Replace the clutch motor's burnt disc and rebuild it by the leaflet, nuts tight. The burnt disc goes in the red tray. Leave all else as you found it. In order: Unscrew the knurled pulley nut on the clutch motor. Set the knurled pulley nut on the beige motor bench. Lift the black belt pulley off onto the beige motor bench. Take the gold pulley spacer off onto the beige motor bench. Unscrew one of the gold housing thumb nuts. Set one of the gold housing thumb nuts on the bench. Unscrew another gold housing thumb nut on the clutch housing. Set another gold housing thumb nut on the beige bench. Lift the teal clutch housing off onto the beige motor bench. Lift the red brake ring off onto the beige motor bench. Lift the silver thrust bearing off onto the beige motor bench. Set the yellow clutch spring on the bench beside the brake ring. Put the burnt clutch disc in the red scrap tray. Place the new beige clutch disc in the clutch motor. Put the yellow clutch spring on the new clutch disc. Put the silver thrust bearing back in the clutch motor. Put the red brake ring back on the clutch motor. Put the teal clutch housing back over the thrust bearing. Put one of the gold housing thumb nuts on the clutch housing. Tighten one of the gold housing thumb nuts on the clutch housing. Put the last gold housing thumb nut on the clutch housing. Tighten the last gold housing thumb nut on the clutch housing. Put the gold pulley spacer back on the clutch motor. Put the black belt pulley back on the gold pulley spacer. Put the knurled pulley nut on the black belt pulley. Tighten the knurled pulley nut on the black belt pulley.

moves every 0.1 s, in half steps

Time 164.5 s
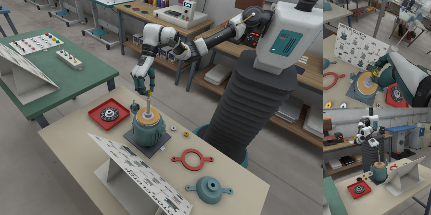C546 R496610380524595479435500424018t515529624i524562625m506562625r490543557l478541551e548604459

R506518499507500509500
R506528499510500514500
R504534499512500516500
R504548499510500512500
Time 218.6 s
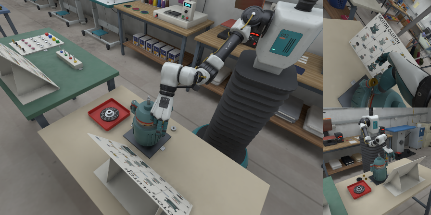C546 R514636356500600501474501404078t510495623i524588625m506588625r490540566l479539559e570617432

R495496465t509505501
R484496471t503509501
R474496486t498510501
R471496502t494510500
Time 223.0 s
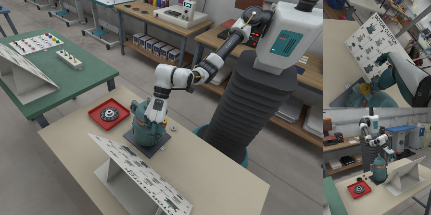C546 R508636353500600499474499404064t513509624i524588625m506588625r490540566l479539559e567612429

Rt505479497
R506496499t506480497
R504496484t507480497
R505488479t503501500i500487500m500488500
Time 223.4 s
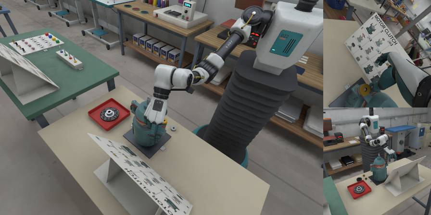C546 R508636351500600499474499403069t513505624i524588625m506588625r490540566l479539559e567611428

R506474485t502507500
R510466502500496500500i500487500m500488500
R511478518500486500500t500509500i500495500m500495500
R512490530500476500500t500510500i500496500m500495500
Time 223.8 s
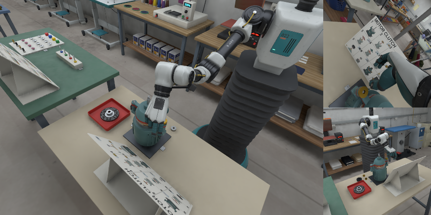C546 R509632351500600499477499403048t515512624i524574625m506575625r490540566l479539559e567610427

R511498532500472500500t500506500i499500500m500499500
R512496530500472500500i499496500m500497500r500500499
R514494528500472500500t500503500i500499500m500499500r499500500
R514494528500472500500t500504500
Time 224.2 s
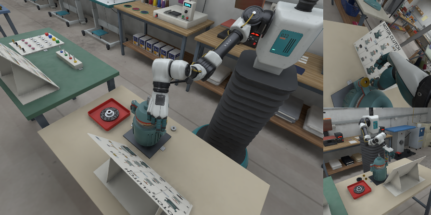C546 R510632356500600499493499400039t515518624i523571625m506572625r490540566l479539559e564611432

R514496528500472500500t500506500i500498500m500498500
R512496526500474500500t501512498i499494499m500493498r500500497l500500498
R512496526500474500500t500503500i500499500m500498500r501500500l501500500
R512496526500476500500t500498500i500502500m500502500l500500501
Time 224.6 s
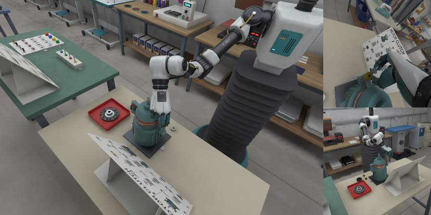C546 R512632361499600499512499401025t516528623i523567625m506567624r490540564l479539558e561611436

R514496528500478500500m500504501r500500502l500500501
R510496524500484500500
R508496513
hold
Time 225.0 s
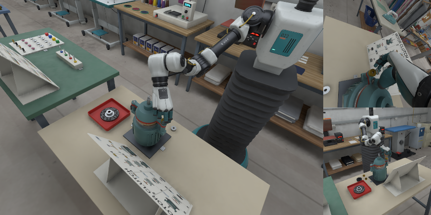C546 R514632365499600499523499403033t515523624i523571625m506571625r490540566l479539560e559611440

hold
hold
hold
R504508501502500498500
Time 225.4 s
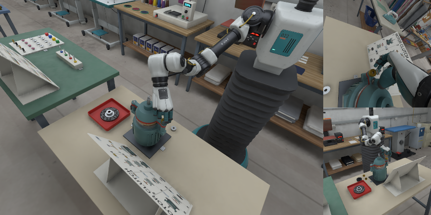C546 R514632365500600499523499403033t515523624i523571625m506571625r490540566l479539559e559611440

R504518499
R504524499
R504520499
R504512501
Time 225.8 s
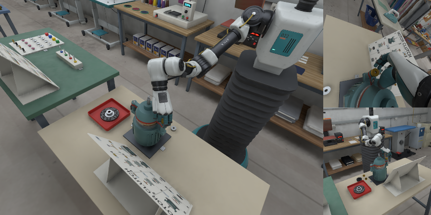C546 R514636365501600500523500403033t515523624i523571625m506571625r490540566l479539559e560612440

hold
hold
Rt500505500i500495500m500495500
Rt500502500i500499500m500499500
Rt501513498i500495499m500494498r500500498l500500499
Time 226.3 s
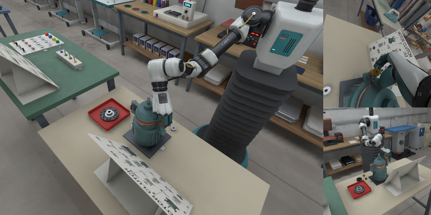C546 R514637365501600500523500403028t515525624i523568625m506568625r490540566l479539559e560612440

Rt500503500i500496500m500495500r500500499l501500500
Rt499497501i500497501m500496501r500500501
Ri500497501m500502501r500500501l500500501
Rt501511497i500497499m500497498r500500499l500500499
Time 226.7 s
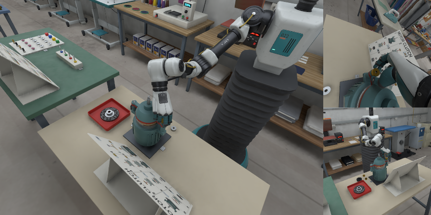C546 R514637365500600500523500403025t515525625i524565626m506565626r490540566l479539560e560612440

R502498502t502523493i499492497m500491496r500500497l500500497
Rt503527491i498490496m500489496
Rt502521493i498491497m500492497r500500497l501501497
Rt502522493i498489496m499489496r500500497
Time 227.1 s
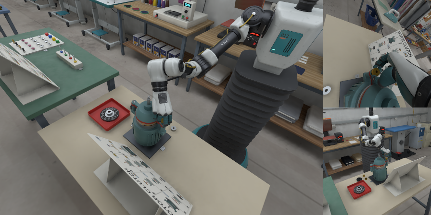C546 R514637365501600500523500403020t516530624i523564625m506564624r490540563l479539557e560612440

Rl501501498
Rt502523492i499488496r500500497l500500498
Rt502524492l500500498
Rt502525491r500501497l500500498
Rm500489495l500501498
R504496501500512500500t502526490i498488496m500488495r500501498
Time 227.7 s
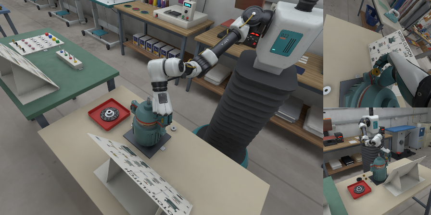C546 R514637365501600500523500403019t515530624i524564625m506564624r490541558l479540553e560612440

R504496501500534500500t502527490i498487496r500501498l500501499
R504496501500554500500m500487495l500501499
R502496500500564500500t504528489r499501499
R500496500500566500500t505531487i497487495m499485493r499501499
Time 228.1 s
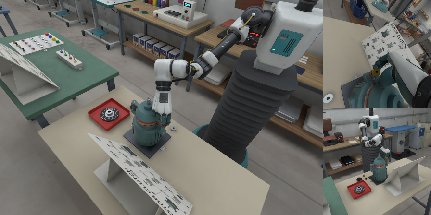C546 R515637365501600500495500400019t512530624i524562625m507564625r490542556l478542551e564617443

R500496500500564502500t507531487r500502499
R500496500500564502500
R500496502500566502500m499484493r500501500
R498496502502566500500
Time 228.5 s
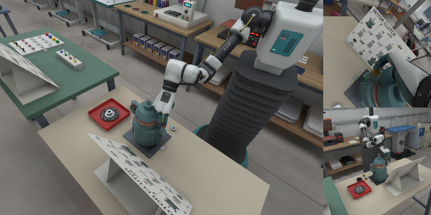C546 R515637365501600500461500408018t513530624i523562624m506565625r490543556l478542551e571623441

R498496502502566500500
R497494504502558500500
R497494504502544502500t509530487i499489496
R497494506502530502500
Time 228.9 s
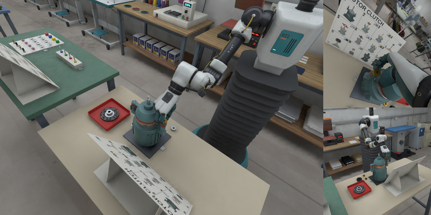C546 R515637364501600499427500432018t510530623i523560624m507565625r490543556l478542551e578625435

R497494506502524502500t512530488i498490497m499482492
R502496502500494500500
hold
hold
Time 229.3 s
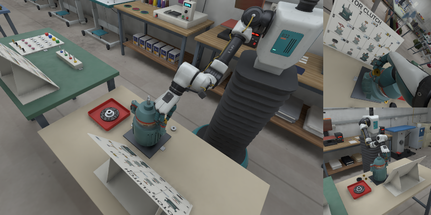C546 R515637364501600499425500434018t512530624i524560624m508565625r490543556l478542551e579625435

hold
hold
Rt506518495i499494498m498489496
R502494502t500502500i500499500m500499500
Rt500498500i500502500m500502500
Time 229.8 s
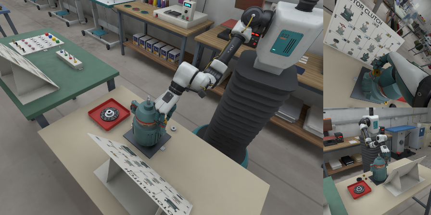C546 R515637364501600499426500433019t513530624i524561625m507566625r490543556l478542551e578625435

R502492502t500496500i500504500m501504500
R502486502t501494500i500507500m500506500r500499502l500499501
R504474503t502494500i500507500m499505500r500498503l501498503
R509456505t502497500m499501500r500497504l501498506
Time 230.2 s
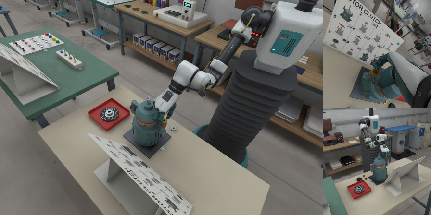C546 R515636365501600499426500433029t513525624i524567625m508571625r490543557l478541552e578624435

R518442513500498500500t501498500i500503500m499500500r500499506
R535456536500492500500r500500504
R549486560500486500500r500500502l500500502
R553530591500474500500r500500502l500500502
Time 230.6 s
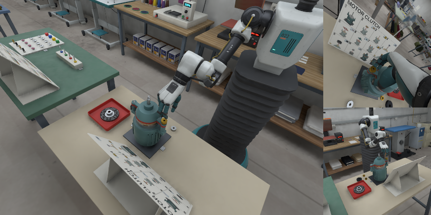C546 R520628370500600499429500430034t515522624i524571625m507572625r490541563l479540557e577626438

R546560608500464500500r500500502
R526582619502456500500r500500502
R508588615502456500500r500500502
R487588609502456498500
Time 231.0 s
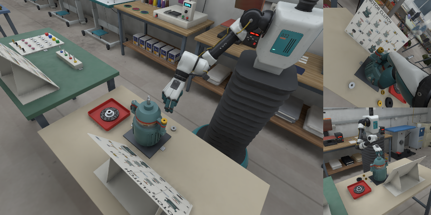C546 R525639388499600500445499416035t515522624i524571625m507572625r490541565l479540559e570628476

R472582601500460498500
R452580598500458498500
R435582595500456498500
R417576590498458500500
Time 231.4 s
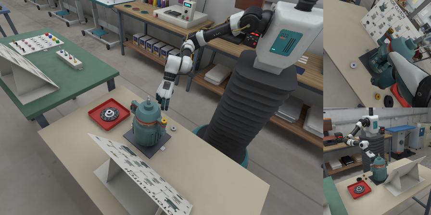C546 R519655407500600501470501405035t515522624i524571625m507572625r490541566l479540559e557604505

R408568581498462500500
R408562573500466502500
R412564561500470502500
R422564549500476502500
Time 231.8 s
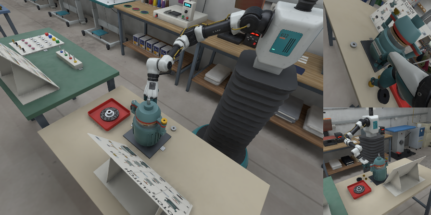C546 R502668422500600501493501400035t515522624i524571625m507572625r490541566l479540559e554601503

R449560528500484500500
R478548513
R497528504
R502510502
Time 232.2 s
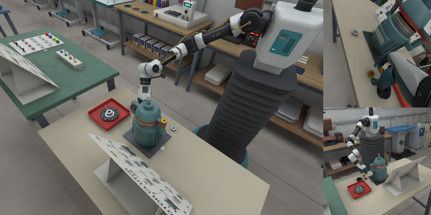C546 R493680427500600500503500400035t515522624i524571625m507572625r490541566l479540559e554608493

hold
hold
R502498500
R502514500
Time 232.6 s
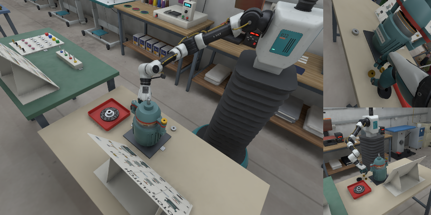C546 R493680428500600500503500400035t515522624i524571625m507572625r490541566l479540559e555609493

R502530498
R502536498
R502530498
R502516500
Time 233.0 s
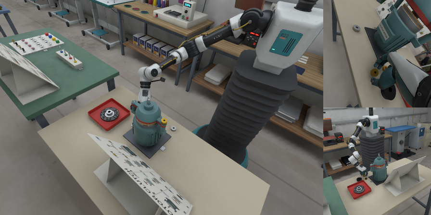C546 R493687427500600500503500400035t515522624i524571625m507572625r490541566l479540559e556612488

hold
hold
Rt500505500i500495500m500494500
Rt501501500i500499500m500499500
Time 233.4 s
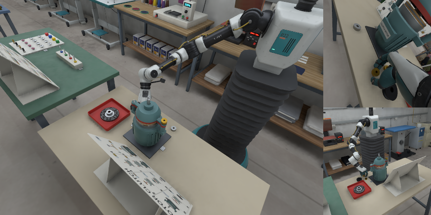C546 R493688427500600500503500400030t515524624i524569625m507569625r490541566l479540559e556613487

Rt501508499i499497500m500496499r500500499l500500499
Rt500504500i500496500m500495500r500499500l500499501
Ri500496500m500495500
Rt500502500i500496500m500496500
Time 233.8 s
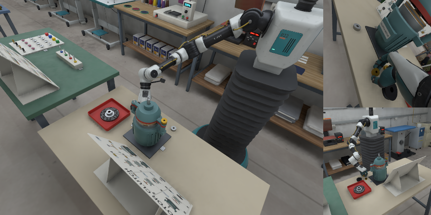C546 R493688427500600500503500400023t515527624i524565625m507565625r490540566l478539560e556613487

Rt500498500i500496500m500502500
Ri500496500
Rt500507499i499498500m500496499r500501499l501501499
Rt501514497i499496498m499492498r500500497l501500497
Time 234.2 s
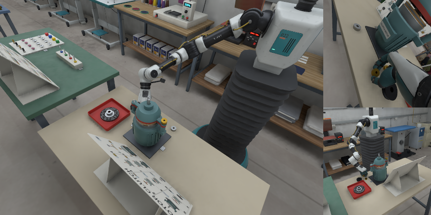C546 R493688427500600500503500400022t515528624i524563626m507565625r490540566l479539559e556613487

Rt501510498i499498499m499494499l501500497
Ri499496498m500495498r500500497l501500497
Rt501510498i499495499m500494498r500500497l501500497
Rt501512497i499494498m500493497r500500497
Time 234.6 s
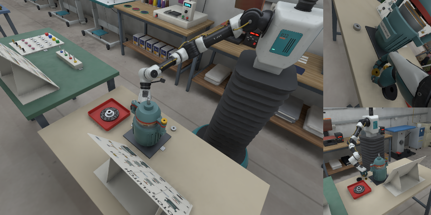C546 R493688427500600500503500400020t515529624i523563625m506564625r490540562l480539555e556613487

Rr500500497l500500498
Rt500514496i499493498m500493497r500500497l500500498
Rl500500498
hold
